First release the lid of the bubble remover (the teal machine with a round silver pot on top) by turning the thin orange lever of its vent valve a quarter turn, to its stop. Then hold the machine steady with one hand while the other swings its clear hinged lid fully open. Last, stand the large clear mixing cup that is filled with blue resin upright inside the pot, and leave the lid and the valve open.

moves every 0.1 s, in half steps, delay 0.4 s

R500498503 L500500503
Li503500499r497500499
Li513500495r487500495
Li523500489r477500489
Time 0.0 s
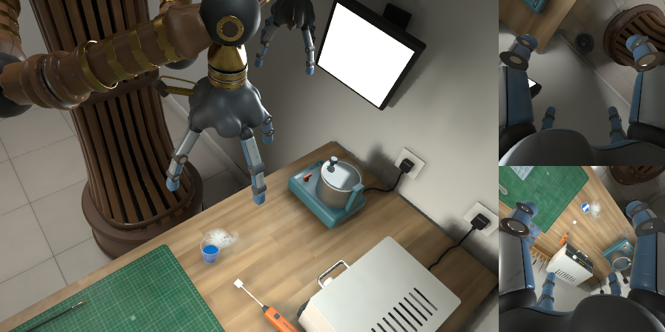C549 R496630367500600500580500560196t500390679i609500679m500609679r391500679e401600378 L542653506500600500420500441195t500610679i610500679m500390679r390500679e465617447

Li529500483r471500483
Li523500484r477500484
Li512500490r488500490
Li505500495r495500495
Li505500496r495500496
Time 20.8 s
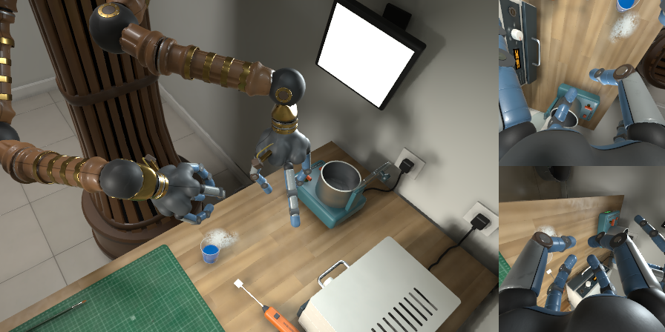C549 R485694392558570541582449472039t500471679i529500679m500529679r471500679e356669410 L532686395509598483401507489039t500531679i646500657m500473679r354500657e431610447

R410482459e456486496 L422518472507520502500t500495498i496500503m500504498r504500503
R410482459e458484495 L426520473507520502500t500499500i503500498m500498501r498500498
R409480457e459482493 L428528475508520501500t500499500i502500499m500501500r498500499
R410480456e459480493 L430538475508518501500t500497499i497500503m500504498r503500502
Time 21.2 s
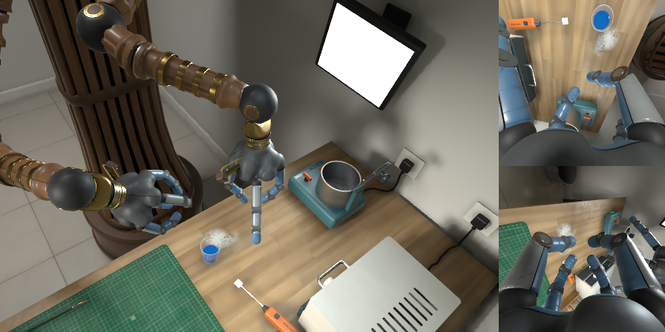C549 R462690380558571541582449472039t500471679i529500679m500529679r471500679e341668412 L513691387507599489400507505027t500525678i643500659m500479678r357500659e421612451

R410480456e461478492 L434546477506516501500t500501501i501500499m500497501r498500499
R415482459e464480493 L441552482504514502500t500501501i501500499m500499501r499500499
R425484465e470480490 L449556486504514502500t500499499i499500500m500502499r502500502
R441486472e475482491 L461552492503510500500t500501501i503500497m500497502r500500499
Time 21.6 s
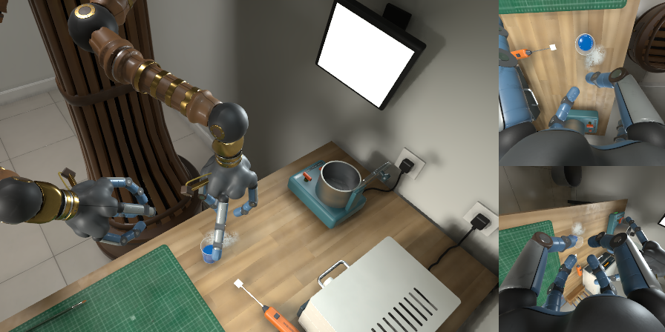C549 R443686370558571541582449472039t500471679i529500679m500529679r471500679e331666412 L497697381505600495402506520022t500523677i644500659m500481677r356500659e416615454

R459490483e484484492 L474538495501506502500r495500496
R477494493 L484522499501504502500i503500497r495500496
R492496499 Li505500496r495500496
Lm500499500r497500497
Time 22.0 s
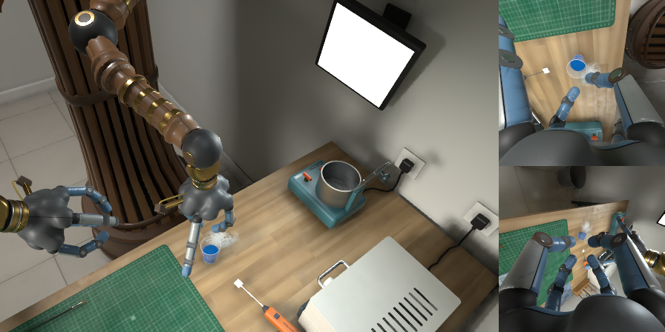C549 R427683362558571541582449472039t500471679i529500679m500529679r471500679e325663412 L487708377504600498405504530021t500522677i641500662m500481677r359500662e415619455

Li505500496
Li504500496r498500498
Li502500498
Lr496500496
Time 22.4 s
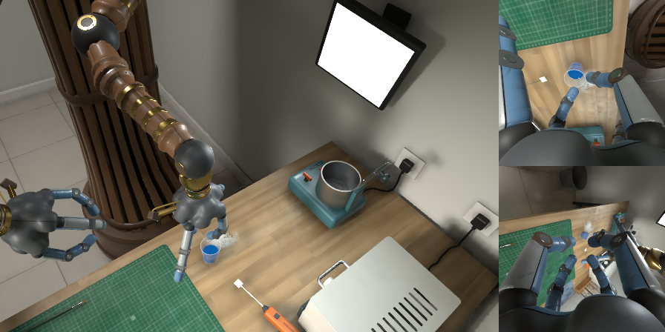C549 R423683360557571542582450473039t500471679i529500679m500529679r471500679e323662412 L484713377504600499405504532028t500524679i643500660m500477679r355500659e416621456

hold
Lt500499500
hold
hold
R504498505 L502498503
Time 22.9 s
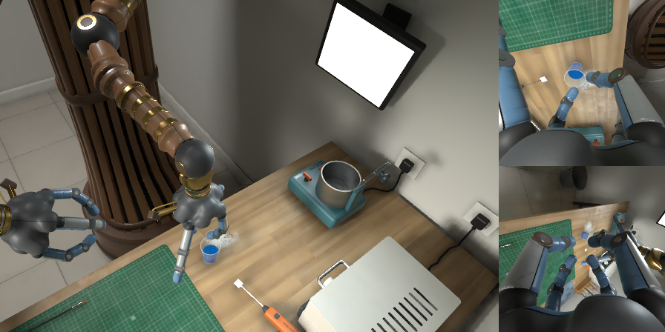C549 R423683360557571542582450473039t500471679i529500679m500529679r471500679e323661412 L484712377503600499405503532027t500524679i646500657m500476679r357500660e416621456

L504498505
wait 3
L498508501
L498520501
L497534502
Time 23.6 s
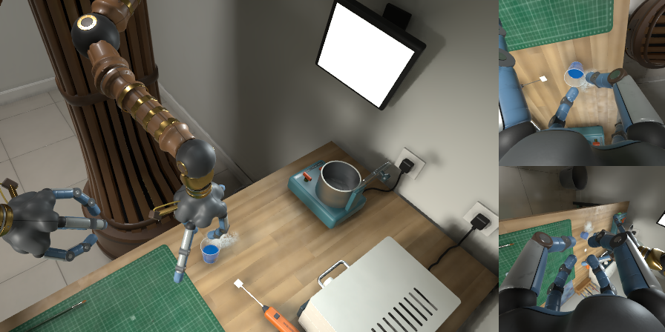C549 R424683361557571542582450473039t500471679i529500679m500529679r471500679e323662412 L484712377503600499405503532027t500523679i646500657m500476679r357500660e416621456

L496540501497500500500
L498540501
L500532503
L500524503
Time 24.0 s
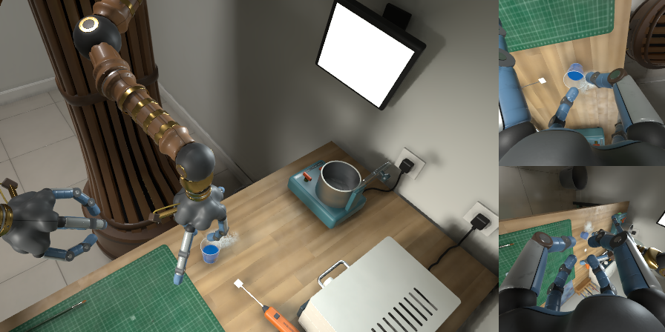C549 R423683361557571542582450473039t500471679i529500679m500529679r471500679e323662412 L484717377503600500405503532027t500523679i646500657m500476679r357500660e417623457

L500520503
L500510503
hold
hold
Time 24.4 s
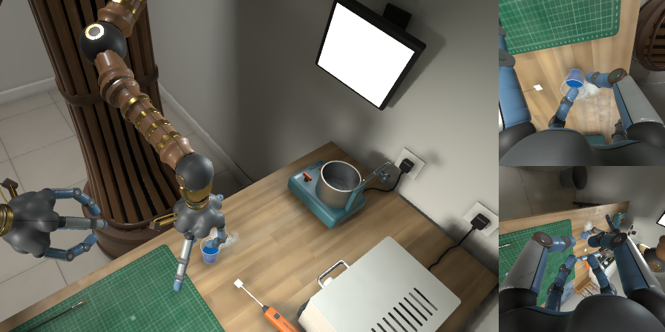C549 R423683361557571542582450473039t500471679i529500679m500529679r471500679e323662412 L483725376504600499405504532027t500523679i646500657m500476679r357500660e419627458

hold
Lt500497500m500503500r497500497
Lt500495500m500505500
Lt500495500m500505500
Lt500495500m500506500r497500497
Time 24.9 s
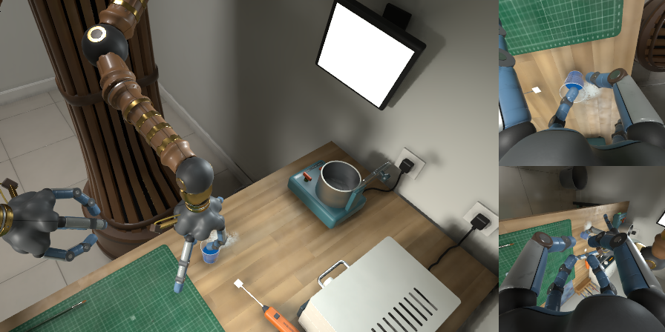C549 R423683361557571542582450473039t500471679i529500679m500529679r471500679e323662412 L483726376504600498405504532027t500523679i646500657m500476679r357500660e419628458

Lt500495500m500506500
Lt500495500m500506500
Lt500495500m500506500
Lt500495500m500506500
Lt500495500m500507499
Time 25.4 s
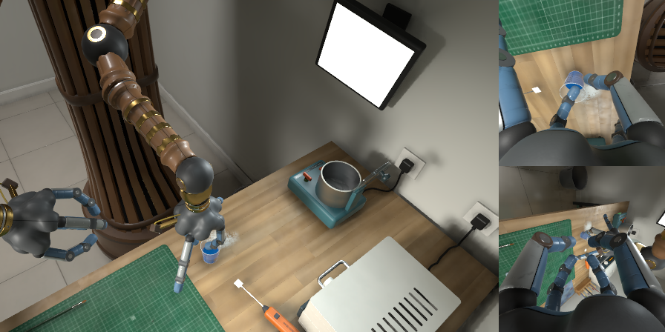C549 R423683361557571542582450473039t500471679i529500679m500529679r471500679e323662412 L483726376504600498405504532017t500518679i646500657m500481679r358500661e419628458

Lt500494500m500506499
Lt500495496i498500502m500509494r497500497
Lt500488491i493500506m500520486r500500499
Lt500482486i493500506m500529478r504500503
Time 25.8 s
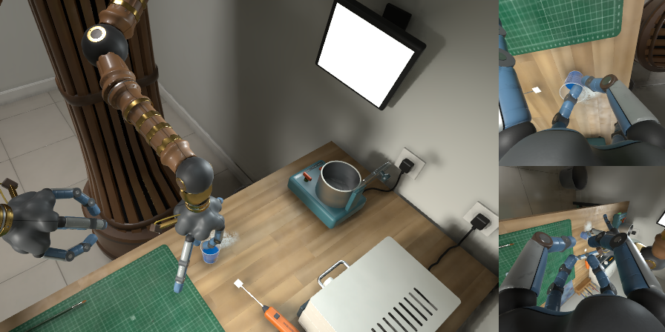C549 R423683361557571542582450473039t500471679i529500679m500529679r471500679e323662412 L483726376504600498405504532004t500511679i646500657m500488680r358500661e419628458

Lt500481487i492500506r506500505
Li492500506r505500504
L500496503i492500506r504500502
L500486503i492500505r503500502e504488492
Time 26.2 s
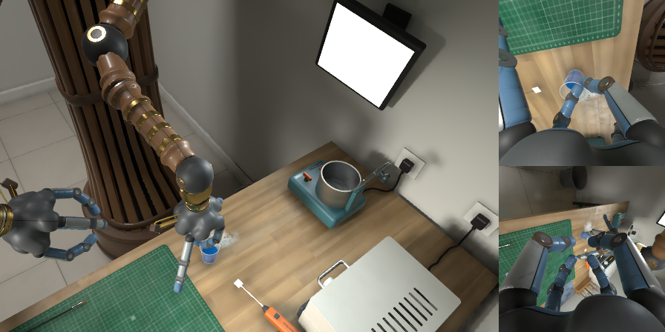C549 R423683361557571542582450473039t500471679i529500679m500529679r471500679e323662412 L483726376504600498405504532000t500509678i642500661m500492678r361500664e419628458

L500474503i492500505r503500502
L502456503i492500505r506500504
L508442507i492500505r504500503
L520426513i492500504r502500501
